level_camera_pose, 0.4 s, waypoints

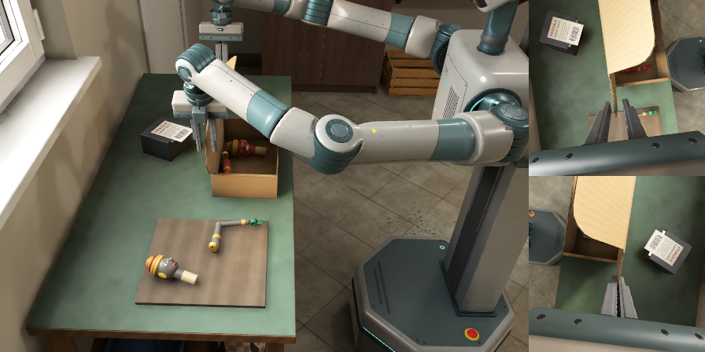R -128 763 1440, -1 98 -21, -100 0 4, 2. L -142 753 1054, 1 98 21, 100 0 -4, 26. Base. Camera 967, 0 63 78, 100 0 0
R468691610499598479400500504002 L464688513501598521600500496026 B500500500

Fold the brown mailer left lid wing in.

R468691610500598479400500504000 L465691514501598521600500496018 B500499500
